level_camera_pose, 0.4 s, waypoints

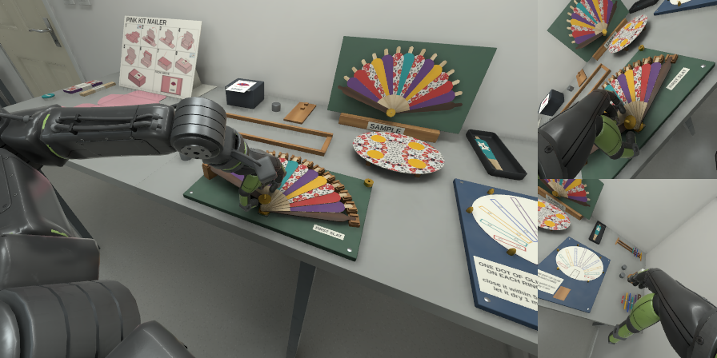R 557 89 34, 0 100 0, 58 0 82, 96, tips 15 -12 123, 21 106 124, 4 106 125, -13 107 122, -28 104 102. L -12 348 354, -1 100 0, -67 -1 -74, 23, tips 17 -20 107, 17 -73 107, 7 -44 70, -10 -42 60, -22 -40 56. Base. Head 35 40. Camera 1252, 0 64 77, 100 0 0
R639522259500600500558500582096t500500500i500500500m500500500r500500500l500500500 L497587339499600500433499426023t500500500i500500500m500500500r500500500l500500500 B500500500 E500500

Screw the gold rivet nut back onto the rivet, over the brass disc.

L497577338499600500433500426022t500499499m500500504r500502505l501501504
